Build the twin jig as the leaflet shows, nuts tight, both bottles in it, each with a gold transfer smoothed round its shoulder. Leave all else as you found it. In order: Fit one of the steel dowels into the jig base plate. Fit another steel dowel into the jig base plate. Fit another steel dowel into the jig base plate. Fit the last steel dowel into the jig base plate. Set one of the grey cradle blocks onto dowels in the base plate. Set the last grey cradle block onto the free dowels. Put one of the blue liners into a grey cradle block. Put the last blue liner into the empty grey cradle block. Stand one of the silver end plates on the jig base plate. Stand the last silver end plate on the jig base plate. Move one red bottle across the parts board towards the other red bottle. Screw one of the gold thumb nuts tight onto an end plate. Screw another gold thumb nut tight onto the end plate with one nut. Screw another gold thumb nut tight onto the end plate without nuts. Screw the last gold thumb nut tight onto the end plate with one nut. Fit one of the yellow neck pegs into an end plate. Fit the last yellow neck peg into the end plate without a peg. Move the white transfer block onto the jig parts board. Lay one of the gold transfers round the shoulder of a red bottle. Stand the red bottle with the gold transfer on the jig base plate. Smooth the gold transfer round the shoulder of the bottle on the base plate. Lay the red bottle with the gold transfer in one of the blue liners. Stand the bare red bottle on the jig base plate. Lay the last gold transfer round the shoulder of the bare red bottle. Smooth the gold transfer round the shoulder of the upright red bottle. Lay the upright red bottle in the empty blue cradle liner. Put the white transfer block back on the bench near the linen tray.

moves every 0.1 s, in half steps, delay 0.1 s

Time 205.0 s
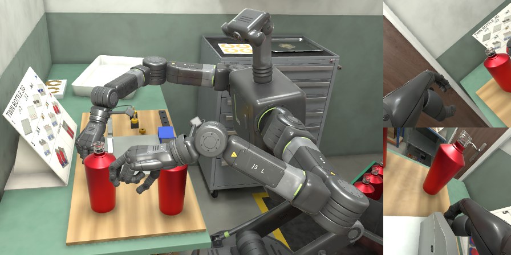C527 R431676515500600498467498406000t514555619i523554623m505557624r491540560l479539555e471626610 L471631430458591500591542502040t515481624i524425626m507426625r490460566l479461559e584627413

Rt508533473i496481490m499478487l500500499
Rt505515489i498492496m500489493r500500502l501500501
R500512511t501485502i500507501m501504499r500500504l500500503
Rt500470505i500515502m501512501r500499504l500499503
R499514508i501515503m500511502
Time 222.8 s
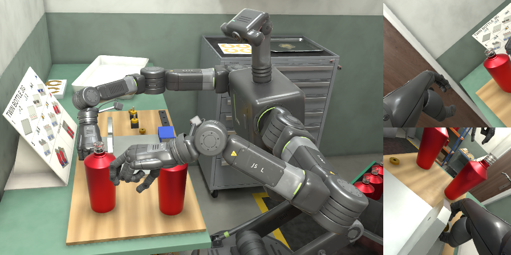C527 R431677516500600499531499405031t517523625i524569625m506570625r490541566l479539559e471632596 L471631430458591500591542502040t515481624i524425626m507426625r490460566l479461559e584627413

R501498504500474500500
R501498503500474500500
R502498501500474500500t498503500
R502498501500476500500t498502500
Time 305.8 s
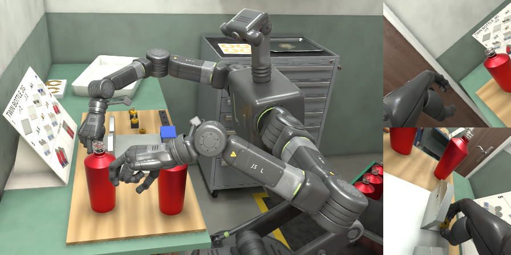C527 R428678537500600500483500401022t514528624i526565625m509563625r490542556l478542551e474623625 L471631430458591500591542502040t515481624i524425626m507426625r490460566l479461559e584627413

R506498502500456500500t500499499m502502499
R504498501500444500500t501495500i500505500m501505500r500499501l500499501
R501500503500442500500t501494500i499505500m499506500r500497503
R502498501500442500500t501497501i499503501m497505501r500499506l501498505
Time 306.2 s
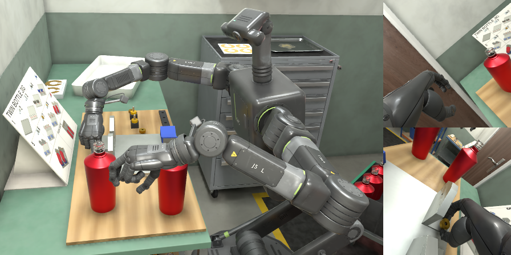C527 R428678537500600500515500401029t514524624i525569625m511568625r490542557l478541551e472628617 L471631430458591500591542502040t515481624i524425626m507426625r490460566l479461559e584627413

R502498501500448500500i499500500m497502500r500499505l500499503
R502498501500466500500m498500500l501499505
Rt500501500i499499500r500500502l500499504
Rr500500502l501499504
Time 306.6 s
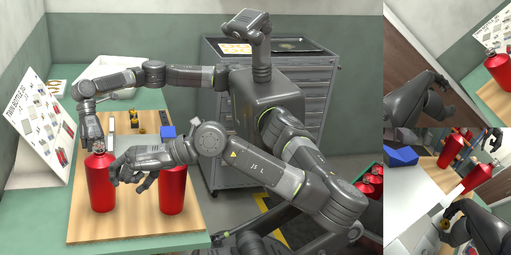C527 R428678537500600500545500410033t515522625i524570625m507571625r490540562l479539557e471630609 L471631430458591500591542502040t515481624i524425626m507426625r490460566l479461559e584627413

Rr500500502
Rm499499500r500500502
R501498503r500500502
Rt500505500i500496500m499496500
Rm500496500
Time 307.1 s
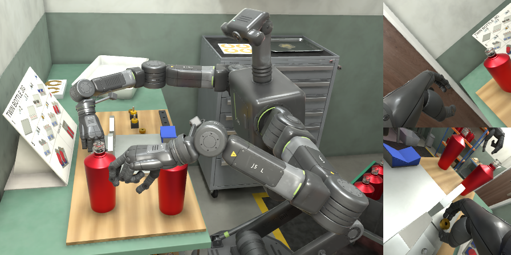C527 R428678537500600500544500410032t515523624i523570625m506570625r490540565l479539560e471630609 L471631430458591500591542502040t515481624i524425626m507426625r490460566l479461559e584627413

Rt500505500i500495500m500496500
Rt501500500i500495500m500496500
Rt500499500i500495500m500496500
Ri500501500m500496500
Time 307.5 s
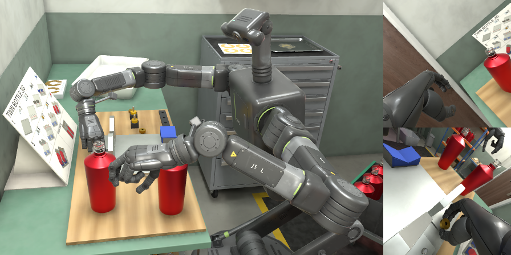C527 R428678537500600500544500410024t515526625i524565626m506565625r490540566l479539560e471630609 L471631430458591500591542502040t515481624i524425626m507426625r490460566l479461559e584627413

Rt501509498i500496499m500497499
Rt502527491i498487495m500490495r500501498l500501498
Rt504534487i497482494m499485493r500500497l501500497
Rr500500497l501500497
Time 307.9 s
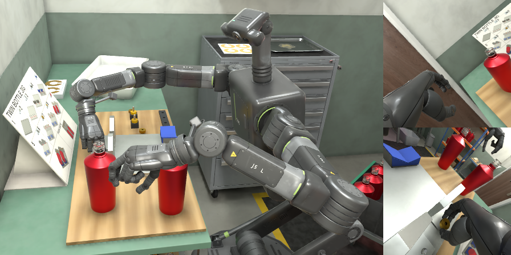C527 R428678537500600500544500410019t514529624i524564625m506563624r490540564l479539558e471630609 L471631430458591500591542502040t515481624i524425626m507426625r490460566l479461559e584627413

Ri498482494r500500497l501500497
Rr500500497
Rt505533486i497481493m500486494r500500497l500500498
Rt506537483i496479492m500485493r500500497l500500498
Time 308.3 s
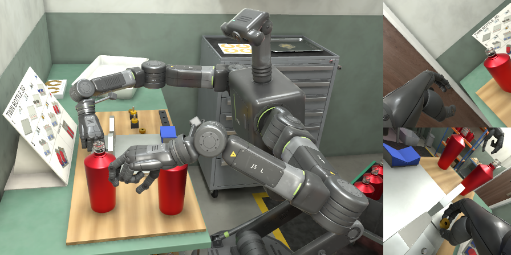C527 R428678537500600500544500410018t514530624i525564625m505561624r490540560l479539555e471630609 L471631430458591500591542502040t515481624i524425626m507426625r490460566l479461559e584627413

Rt507541479i496476490m500483491l500500498
R503498503500512500500t507542477i496475489m500482490r500501498l500501498e500492513
R503498503500534500500
R505496504500550500500t511541478i490478490r499501498l500501499
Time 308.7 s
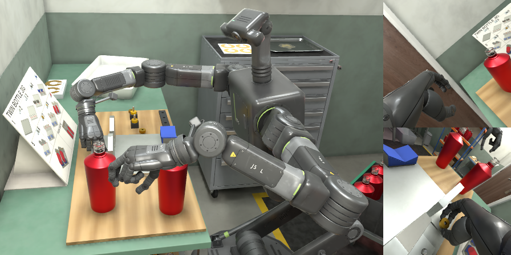C527 R427678537500600500534500406010t507535622i532560624m506559623r491541558l479540552e471628613 L471632430458591500591542502040t515481624i524425626m507426625r490460566l479461559e584627413

R507496505500556500500t516536481i488478490m499484492r499501499l500501499
R507496505500558500500t518536481i490475489e510474548
R509498505500558500500e510466542
R516496504499544497500t514533482i499474490m498487494r500501499l500501499
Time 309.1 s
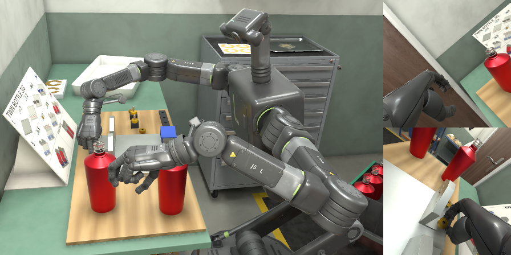C527 R426678536499600500493500400000t509551616i524560624m508555622r490541557l478541552e473624622 L471632430458591500591542502040t515481624i524425626m507426625r490460566l479461559e585627413

R516498508501522498500t511523487i495477490m497485492
Ri496477490m496483492r500502499
Rt513522487i496476489m499481490
Rt513522487i493478490m500478489
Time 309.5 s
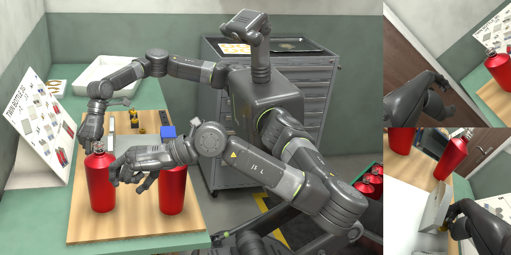C527 R427678536500600500483499401000t506554616i524557625m507558624r490543556l478542551e474622624 L471631430458591500591542502040t515481624i524425626m507426625r490460566l479461559e585627413

R508494513t513517490i496480492m498481490r500500501l500500501
R508488513t511499501i499493497m500493496r500499502l500500503
R507480515t508476507i500509500m501507499r500499505l500499505
R508472513500494500500t506467509i501514500m500512500r500498505l501498504
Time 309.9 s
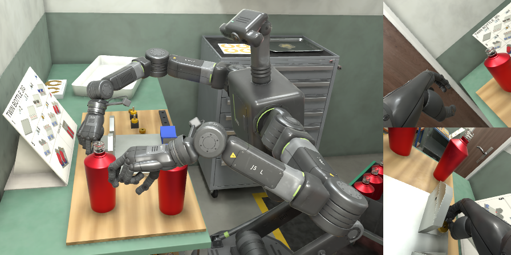C527 R427677536500600500483500401000t506553616i524560625m506561625r490542558l478542554e474622624 L471632430458591500591542502040t515481624i524425626m507426625r490460566l479461559e584627413

R511472510500478500500t508463509i500513500r500499504l500499503
R509486503500456500500t511473504i499509500m500506501
R499496497500440500500t504493501i499503500r500500502l500500502
R497502497500434500500t501503500i500499500r500500502e484520433
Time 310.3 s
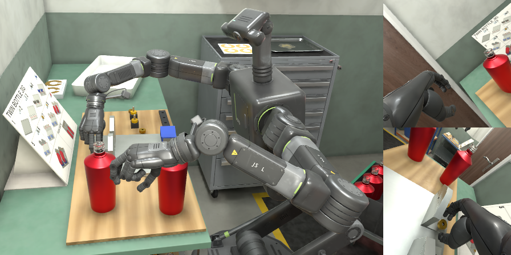C527 R428674538500600500511500401041t516516625i524573625m506571625r490541563l478540557e473625620 L471631430458591500591542502040t515481624i524425626m507426625r490460566l479461559e584627413

R500502500500448500500i500498500r500500502
R503504503500474500500t499504500r500500502l501500501
R504508506
R501512504r500499501
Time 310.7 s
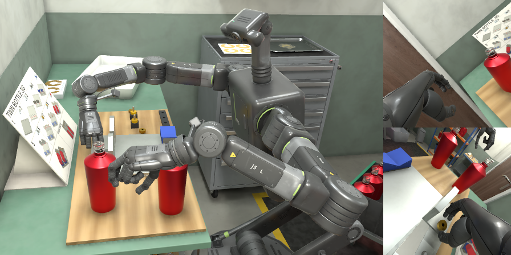C527 R428675537500600500535500406034t515522625i524571625m506571625r490541565l478540558e471627613 L471631430458591500591542502040t515481624i524425626m507426625r490460566l479461559e584627413

R499514502r500499501l500499501
R500512500
R502506501
hold
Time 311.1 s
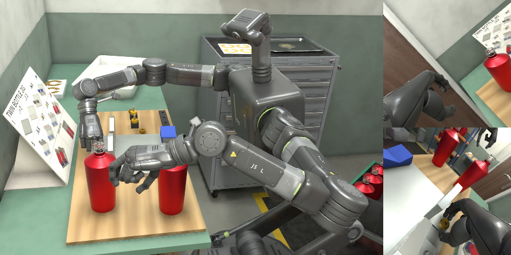C527 R428678537500600500534500406034t515522625i524571625m506571625r490540566l478539559e471628612 L471631430458591500591542502040t515481624i524425626m507426625r490460566l479461559e584627413

hold
hold
Rt500506500i500495500m500495500
hold
Rt500506500i500495500m500495500
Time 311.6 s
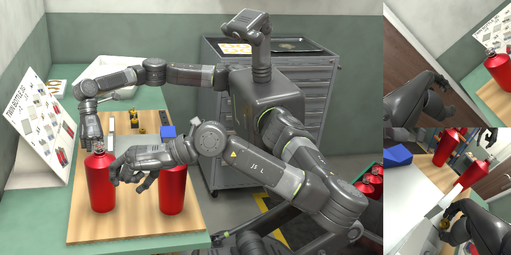C527 R428678537500600500534500406027t515526625i524568625m506568625r490540566l478539559e471628613 L471631430458591500591542502040t515481624i524425626m507426625r490460566l479461559e584627413

Rt500501500i500495500m500495500
Ri500495500m500495500
Ri500501500m500494500
Rt501517495i499494498m500494497r500500499l501500499
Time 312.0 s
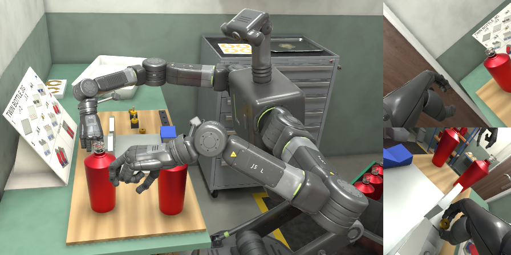C527 R428678537500600500534500406023t515526625i524565626m506563626r490540566l478539559e471628613 L471631430458591500591542502040t515481624i524425626m507426625r490460566l479461559e584627413

Rt503531489i498487496m499489494r500500497l501500497
Rt503531489i498486496m499489494
Ri498486495r500500497l501500497
Rt504527490i498485495m500489495r500500497
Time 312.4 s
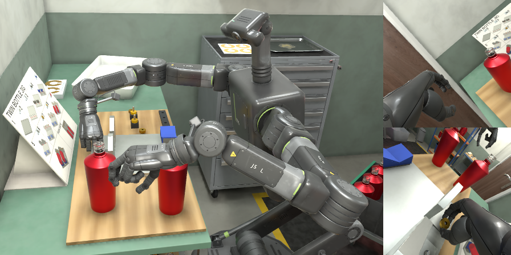C527 R428678537500600500534500406019t514530624i524565625m505562625r490540562l479539556e471628613 L471631430458591500591542502040t515481624i524425626m507426625r490460566l479461559e584627413

Rl500501498
Rr500500497l500500498
Rt505531487i497483494m500487494l500500498
Rt505535484i497481493m500486493r500501497l500501498
R504498501500506500500t506538482i496480492m500484492l500501498
R506498502500520500500
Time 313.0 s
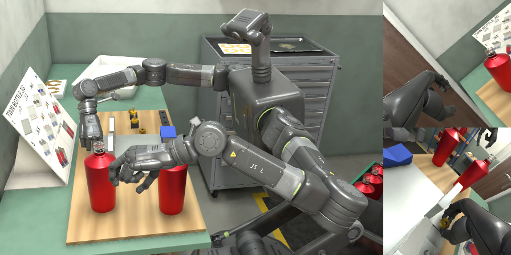C527 R428678537500600500533500405018t514530624i525564625m506561624r490541558l479541552e471628613 L471631430458591500591542502040t515481624i524425626m507426625r490460566l479461559e584627413

R506498502500530500500r499501499l500501499
R504498501500534500500
R504498501500536500500e506484530
R504496501500536500500t508537482r500501499
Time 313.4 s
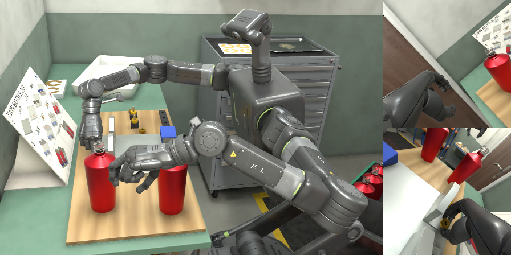C527 R428678537500600500510500400018t513530624i523564625m506562624r490541557l478541551e472626620 L471631430458591500591542502040t515481624i524425626m507426625r490460566l479461559e584627413

R504496499499528502500
hold
R504496499498504499500
hold
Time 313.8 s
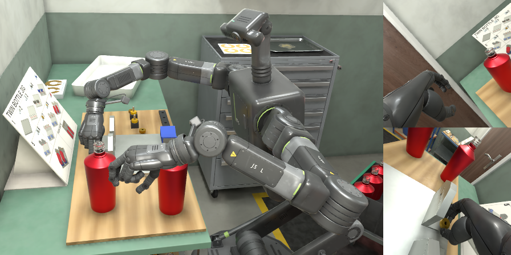C527 R428678537500600500498500400018t514530624i523564625m506561624r490542556l478542551e473625623 L471631430458591500591542502040t515481624i524425626m507426625r490460566l479461559e584627413

hold
Rt504520493i499489497m500492497
Rt499500500i500499500m500499500
R504494499t500499500i500501500m500501500
R504494501500498500500t500499500i499502500m500502500
R504496501500484500500t500500499i500503500m500502500
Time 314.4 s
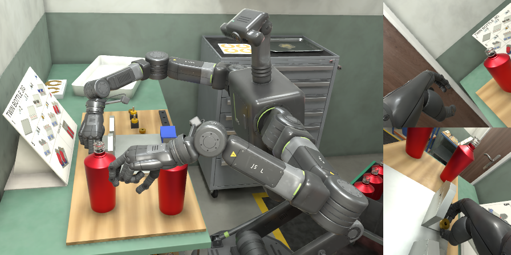C527 R428678537500600500497500400023t513527625i524566625m506563625r490542556l478542551e473625623 L471631430458591500591542502040t515481624i524425626m507426625r490460566l479461559e584627413

R501496503500472500500t501499500i500503500m500502500
R496498516500476500500t501496500i500504500m500505500r500499502l500499501
R490498526500486500500t502496500i500502500m500505500r500498506l501498505
R471498521t501498500i501500500l500499504
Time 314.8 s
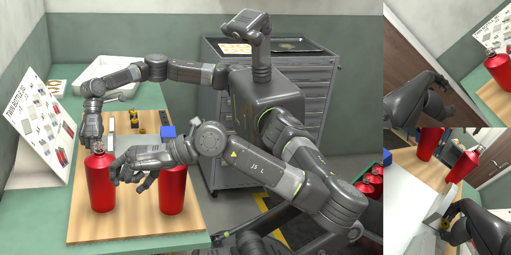C527 R428678538500600500513500401031t514524624i524571626m506569626r490541558l478541552e472627620 L471631430458591500591542502040t515481624i524425626m507426625r490460566l479461559e584627413

R454500504500498500500t501500500i500496500l500499502
R466500477t500501500i498491499m501499500r500500502l500500502e491498442
R499500457t500501500i498491499r500500502
R547496470501500503500i499498499m500499500r500500502
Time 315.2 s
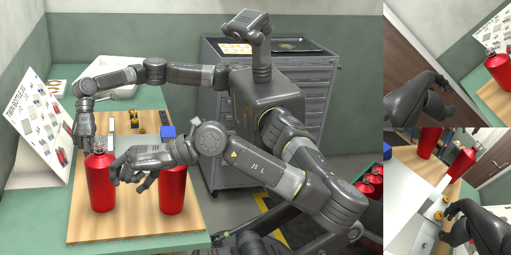C527 R421678536501600500515500401031t515523624i524569626m506570625r490540563l478540556e471627611 L471631430458591500591542502040t515481624i524425626m507426625r490460566l479461559e584627413

R582496504i500501500r500500502l500500502
R560494539r500500502
R519496547t507506500e511496546
R457498531t502503500l501500501e498502489
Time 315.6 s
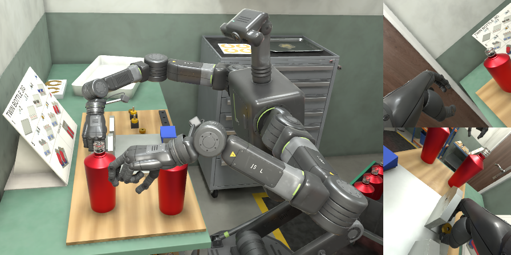C527 R432678538499600500515500401031t514523625i523569625m506570625r490540565l478540558e473626623 L471631430458591500591542502040t515481624i524425626m507426625r490460566l479461559e584627413

R421502501e486510433
R436502472m500491498e488510421
R485502460m500497499e493504449
R546496474e503492514
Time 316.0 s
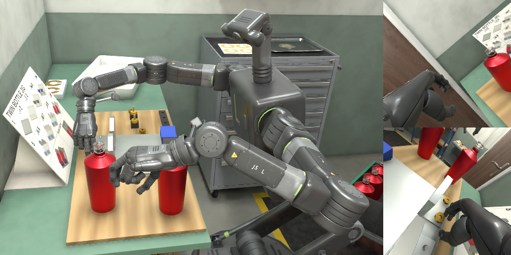C527 R421678536500600500515500401030t515525625i524570626m506569625r490540566l479540559e471627611 L471632430458591500591542502040t515481624i524425626m507426625r490460566l479461559e584627413

R582494504m500501500e510486565
R563496538t501500500e513490571
R519498547t506505500
R453498530
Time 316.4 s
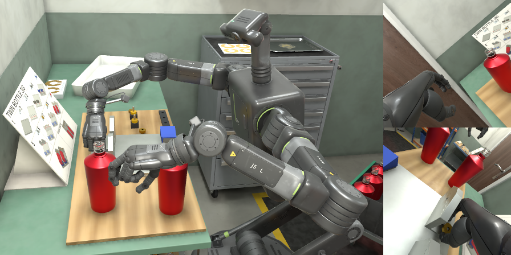C527 R433678539499600500515500401031t514523625i523569625m506569625r490540566l479540559e473625624 L471631430458591500591542502040t515481624i524425626m507426625r490460566l479461559e584627413

R419502500t501500500
R436502472m499491499
R481500459m499497500
R532498471e500490500
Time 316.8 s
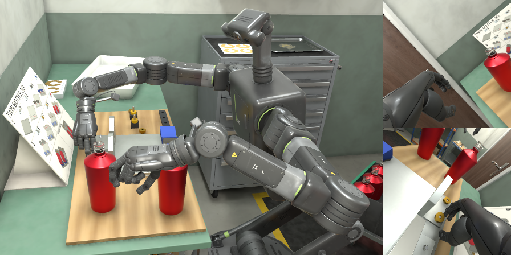C527 R421678536500600500515500401030t515524625i524570626m506569625r490540566l479540559e471628611 L471632430458591500591542502040t515481624i524425626m507426625r490460566l479461559e584627413

R558496498m500501500e506486543
R544496518499498502500e506494543
R516498521498490499500t504503500e505504517
R499502515498482499500t504505499
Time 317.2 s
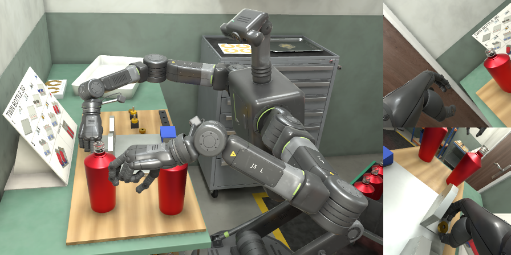C527 R429678536499600500516500401033t514521625i523569625m506569625r490540566l479540559e472626618 L471631431458591500591542502040t515481624i524425626m507426625r490460566l479461559e584627413

R493502508501476498500t501503499
R497500503501472498500t500501500
R501498503500474500500t499499500
R503498503500484500500
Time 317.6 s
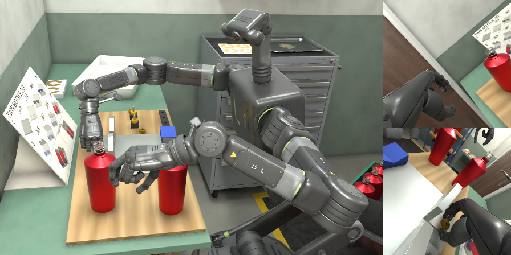C527 R428678537500600500534500406029t515525624i523569625m506569625r490540566l479540559e471628612 L471631430458591500591542502040t515481624i524425626m507426625r490460566l479461559e584627413

R501498503500494500500
R501498503
hold
Rt500502500i500497500m500497500
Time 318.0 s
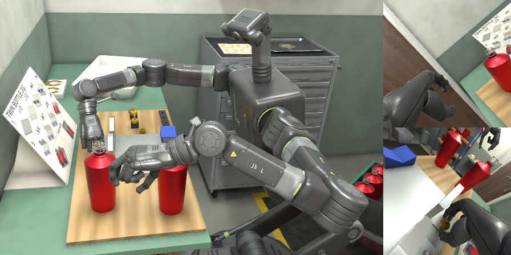C527 R428678537500600500538500408030t515524624i523569625m506569625r490540566l479540559e471629611 L471631430458591500591542502040t515481624i524425626m507426625r490460566l479461559e584627413

Rt500505500i500495500m500495500
Ri500495500m500495500
Rt500504500i500495500m500495500
Rt500499500i500499500m500495500
Rt501507498i500496498m500497498
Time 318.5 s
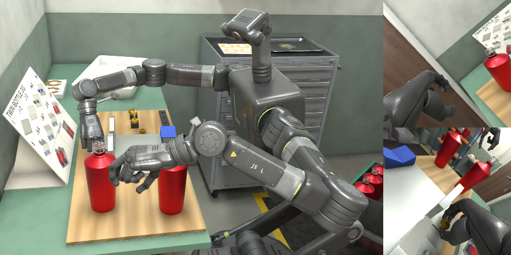C527 R428678537500600500538500408023t515526625i524565626m506563626r490540566l479540559e471629611 L471631430458591500591542502040t515481624i524425626m507426625r490460566l479461559e584627413

Rt502522493i498489496m499491495r500500498l500500498
Rt504535485i497482493m499485492r500500497
Rt505538483i497481493m499483492r500500497l501500497
Rt505536484r500500497
Rr500500497l501501498
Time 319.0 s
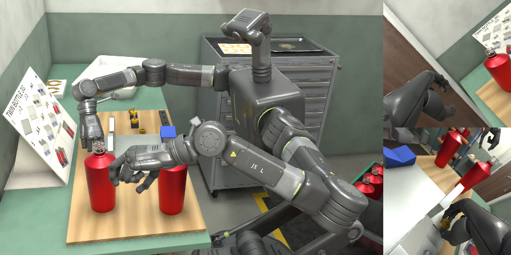C527 R428678537500600500538500408019t514530624i524564625m505563625r490540563l479540556e471629611 L471631430458591500591542502040t515481624i524425626m507426625r490460566l479461559e584627413

Ri497481493r500500497l500500498
Rr500500497l500500498
R502496501499504502500
R500496500499516502500r500501497l500501498
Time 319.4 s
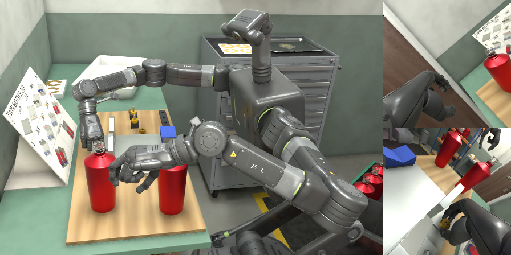C527 R428678537500600500538500408019t514530624i524563625m505563625r490540559l479540554e471629612 L471631430458591500591542502040t515481624i524425626m507426625r490460566l479461559e584627413

R499496502500530500500
R499496502500538500500e505486534
R499496502500538500500r500501499l500501499
R499496502499538502500
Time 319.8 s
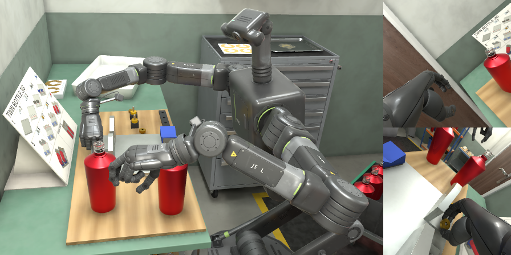C527 R428678537500600500518500402018t513530624i524563625m505563625r490541557l479541552e472627618 L471631430458591500591542502040t515481624i524425626m507426625r490460566l479461559e584627413

R499496502497538501500
R499496502498524499500t509536483r499501499l500500499
Rt509533485i497482493m500487494
R502496501500502500500t509527490i497485495m501490496r500501499
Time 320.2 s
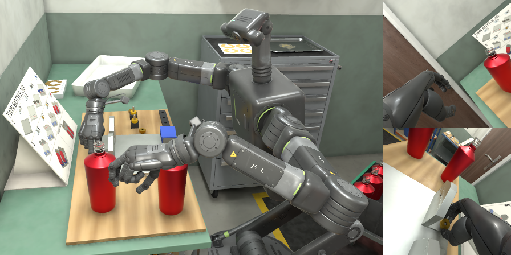C527 R428678537500600500498500400017t512530623i524563625m505561624r490542556l478542551e473625622 L471631430458591500591542502040t515481624i524425626m507426625r490460566l479461559e584627413

Rt509531487i496483494m501488495r500501499
Rt509534485i496481493m500487494
R504498501500504500500t509536483i496480492m499485493r500501500
R504498501500524500500e503480510
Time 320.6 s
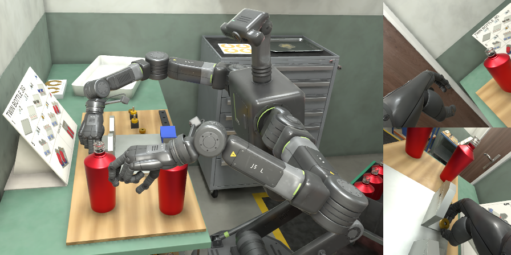C527 R428678537500600500497500400018t512530624i524564625m506561624r490543555l478542551e473625623 L471631430458591500591542502040t515481624i524425626m507426625r490460566l479461559e584627413

R502496501500540500500t510536483m500486493
R502496501500532500500
hold
hold
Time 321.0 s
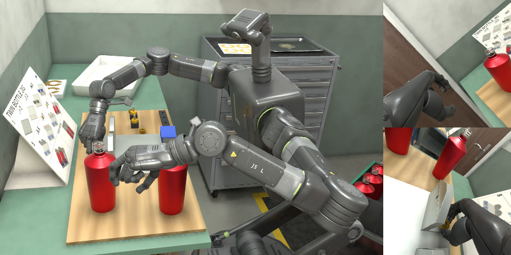C527 R428678537500600500477500403017t510530623i523564625m506561624r490543556l478542551e474620625 L471631430458591500591542502040t515481624i524425626m507426625r490460566l479461559e584627413

hold
Rt507519494i499489497m500493497
Rt499500500i500499500m500499500
R504494501t500499500i500501500m500501500
R504492501t500499500i499502500m500501500
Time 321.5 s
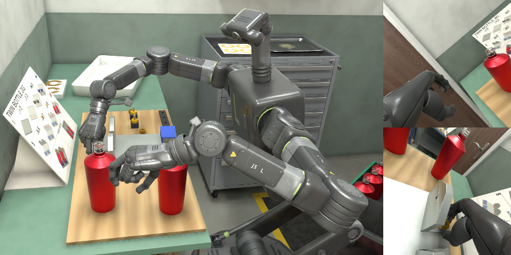C527 R428678537500600500477500403021t509527624i524564625m506562625r490543556l478542551e474620625 L471631430458591500591542502040t515481624i524425626m507426625r490460566l479461559e584627413

R501480503t501500500i499503500m500502500
R501468503t501499500i500503500m500502500
R501464503t503493500i500508500m500509500r500498504l500499503
R501470503t504492500i500508500m500510500
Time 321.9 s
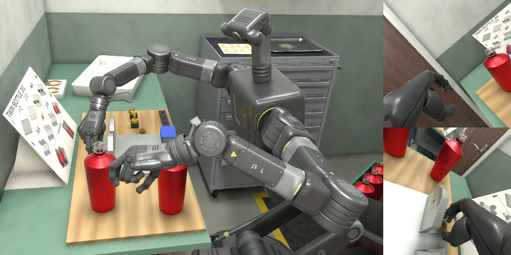C527 R428673537500600500477500403028t511525624i523569625m506566625r490543557l478541551e474618625 L471631430458591500591542502040t515481624i524425626m507426625r490460566l479461559e584627413

R501480504i500505500r500498507l501498506
Rt502498500l501499504
R501498503t501500500r500500504l500500503
Rr500500502l500500502
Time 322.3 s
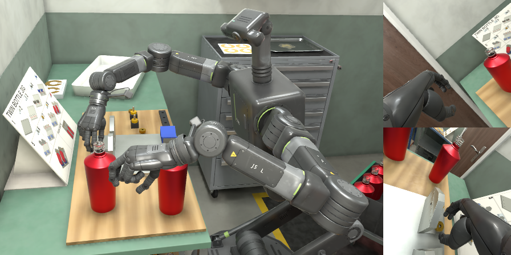C527 R428671537500600500476500403040t514519624i523574625m506574625r490541564l478540557e475617626 L471631430458591500591542502040t515481624i524425626m507426625r490460566l479461559e584627413

R502496501r500500502l501499502
R501476503500502500500t501500500l501499502
R501450503e505470498
R503422503499504502500r500500501
R508406503499506502500
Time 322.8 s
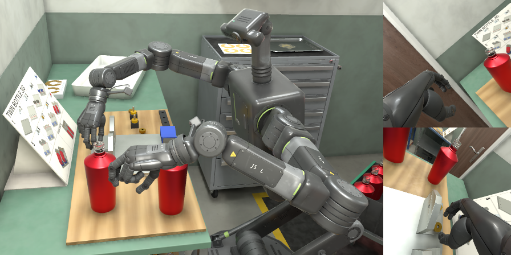C527 R428664537500600500475500403040t515519624i523574625m506574625r490541566l479539559e476612626 L471631430458591500591542502040t515481624i524425626m507426625r490460566l479461559e584627413

R527410514500514500500
R552424527500520500500e531442539 Le499500497
R574458542500524500500e541448562
R585490552500526500500e548460573
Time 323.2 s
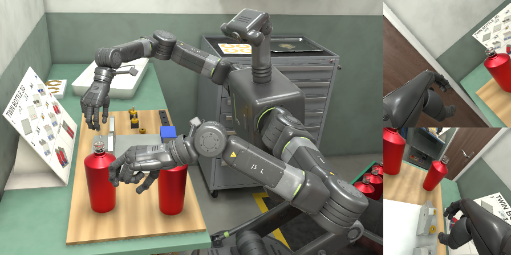C527 R435647541499600500465500406040t515519624i523574625m506574625r490541566l479539559e482601634 L471631430458591500591542502040t515481624i524425626m507426625r490460566l479461559e584627413

R575518568501524498500
R556534580501520498500
R540548589501516498500
R530552592500514500500
